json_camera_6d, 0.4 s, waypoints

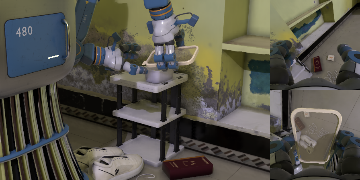R 106 -98 1208, 30 81 51, -37 59 -72, 77, tips 0 -50 116, 15 49 117, -15 49 117. L 8 -96 1468, 95 9 30, 20 56 -80, 94, tips 0 59 116, 15 -57 118, -15 -57 117. Camera 844, 1 -96 -29
{"right": {"position": [0.106, -0.098, 1.208], "rotation": [0.878, -0.030, -0.477, -0.369, 0.592, -0.716], "gripper": 0.077, "thumb": [0.000, -0.050, 0.116], "index": [0.015, 0.049, 0.117], "middle": [-0.015, 0.049, 0.117]}, "left": {"position": [0.008, -0.096, 1.468], "rotation": [0.245, -0.820, -0.517, 0.199, 0.565, -0.801], "gripper": 0.094, "thumb": [0.000, 0.059, 0.116], "index": [0.015, -0.057, 0.118], "middle": [-0.015, -0.057, 0.117]}}

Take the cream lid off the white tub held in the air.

{"right": {"position": [0.106, -0.098, 1.208], "rotation": [0.878, -0.030, -0.477, -0.369, 0.592, -0.716], "gripper": 0.062, "thumb": [0.000, -0.029, 0.113], "index": [0.015, 0.031, 0.115], "middle": [-0.015, 0.031, 0.115]}, "left": {"position": [-0.003, -0.105, 1.323], "rotation": [0.146, -0.691, -0.708, -0.199, 0.681, -0.705], "gripper": 0.095, "thumb": [0.000, 0.059, 0.116], "index": [0.015, -0.058, 0.117], "middle": [-0.015, -0.058, 0.117]}}
